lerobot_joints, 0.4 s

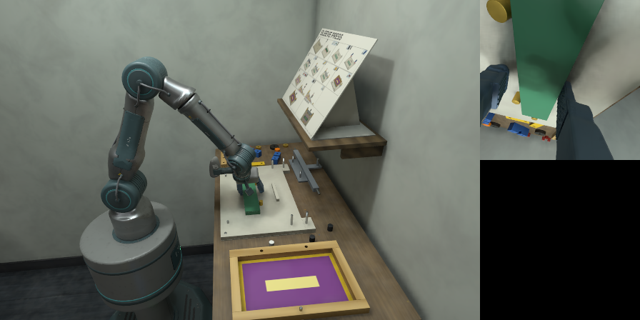R joints 5 17 126 42 48 -126, 448 88 837, 1 50 -87, -100 1 0, 66. Torso joints 23. Base. Camera 404 -854 1491, 4 88 -48, 100 -7 -6
{"j1.pos": 5.0, "j2.pos": 16.8, "j3.pos": 125.6, "j4.pos": 42.2, "j5.pos": 48.2, "j6.pos": -126.0, "grip.pos": 74, "t1.pos": 22.8, "forward.pos": 0.0, "left.pos": 0.0, "turn_left.pos": 0.0}

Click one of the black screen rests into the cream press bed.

{"j1.pos": 6.7, "j2.pos": 14.7, "j3.pos": 124.6, "j4.pos": 40.0, "j5.pos": 51.0, "j6.pos": -123.9, "grip.pos": 74, "t1.pos": 22.8, "forward.pos": 0.1, "left.pos": 0.0, "turn_left.pos": 0.0}
